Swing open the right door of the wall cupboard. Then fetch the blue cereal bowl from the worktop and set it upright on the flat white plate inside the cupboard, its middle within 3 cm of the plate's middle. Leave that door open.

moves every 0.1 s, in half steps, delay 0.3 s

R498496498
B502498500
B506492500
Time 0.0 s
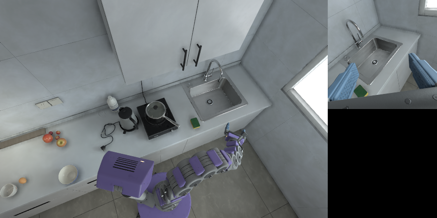C562 R619766364538540584590504457094e558698296

B511484500
R506500498 B516476499
B522469499
B527462499
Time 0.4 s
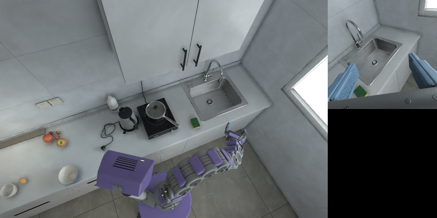C562 R620766365538540584590504457094e559698296

B531457499
B534453499
B537450499
B539448499
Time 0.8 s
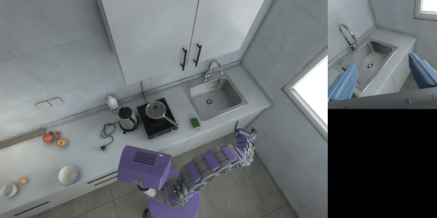C562 R636766368538540583590504457094e576699299

B539446499
B540445499
B539446499
B537448499
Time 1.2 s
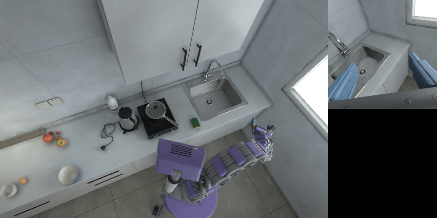C562 R667766375539540583590504456094e602698306

B535452499
B533456499
B528461499
B524466499
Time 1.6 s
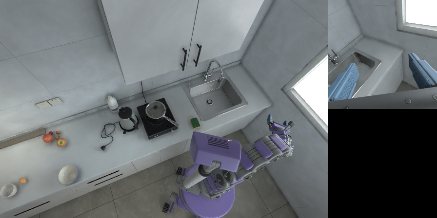C562 R692767381539540583590504456094e630698312

B519473500
B514481500
B509488500
hold
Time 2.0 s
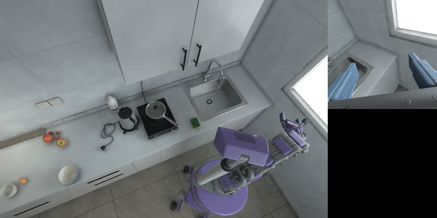C562 R716766385539540583590505456094e651698317

hold
hold
hold
hold
